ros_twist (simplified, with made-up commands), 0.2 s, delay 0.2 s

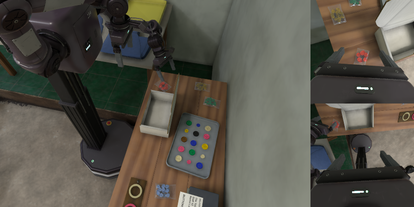R 304 -46 454, 0 0 -100, 0 -100 0, 110. L 445 206 120, 44 -24 -87, -39 -92 6, 110. Base. Camera 568 -634 997, -14 56 -81, 97 23 0

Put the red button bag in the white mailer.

right_twist: {linear: {x: -0.001, y: -0.002, z: 0.000}, angular: {x: 0.00, y: 0.00, z: 0.00}}
right_gripper: {position: 0.110}
left_twist: {linear: {x: -0.053, y: 0.004, z: -0.055}, angular: {x: 0.15, y: 0.12, z: -0.04}}
left_gripper: {position: 0.110}
cmd_vel: {linear: {x: 0.000, y: 0.000}, angular: {z: 0.00}}
